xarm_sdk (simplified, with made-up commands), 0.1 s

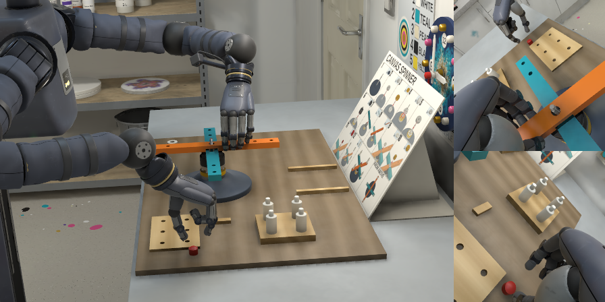R 398 -374 910, 0 0 -100, 96 27 0, 19, tips 15 23 124, 15 70 125, 6 44 75, -10 40 67, -22 39 59. L 484 -56 974, -7 0 -100, 13 99 -1, 21, tips 16 -29 124, 20 -65 126, 3 -64 125, -12 -62 121, -28 -59 109. Base. Camera 409 -1687 1569, 4 93 -35, 100 -6 -4
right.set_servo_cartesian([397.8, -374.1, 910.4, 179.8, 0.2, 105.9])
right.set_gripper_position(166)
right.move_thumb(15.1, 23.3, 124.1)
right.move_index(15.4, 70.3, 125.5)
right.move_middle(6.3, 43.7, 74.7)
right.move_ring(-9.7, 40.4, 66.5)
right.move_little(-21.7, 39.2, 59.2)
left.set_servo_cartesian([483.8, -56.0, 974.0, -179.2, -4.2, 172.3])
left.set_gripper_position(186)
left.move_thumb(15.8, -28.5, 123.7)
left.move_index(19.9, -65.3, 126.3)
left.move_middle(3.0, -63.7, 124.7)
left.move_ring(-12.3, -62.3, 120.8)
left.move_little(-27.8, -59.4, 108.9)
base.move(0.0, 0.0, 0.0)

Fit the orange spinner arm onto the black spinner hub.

right.set_servo_cartesian([397.5, -374.2, 910.4, 179.8, 0.1, 105.9])
right.move_thumb(14.9, 22.7, 124.5)
right.move_index(15.0, 70.1, 125.7)
right.move_middle(5.5, 43.7, 74.2)
right.move_ring(-9.7, 40.4, 66.8)
right.move_little(-21.5, 39.2, 59.2)
left.set_servo_cartesian([482.9, -56.0, 965.9, -179.3, -4.3, 172.3])
left.set_gripper_position(56)
left.move_thumb(18.8, -76.5, 96.7)
left.move_index(18.9, -30.2, 109.3)
left.move_middle(5.0, -48.7, 117.7)
left.move_ring(-11.6, -58.2, 119.4)
left.move_little(-27.7, -60.2, 108.8)
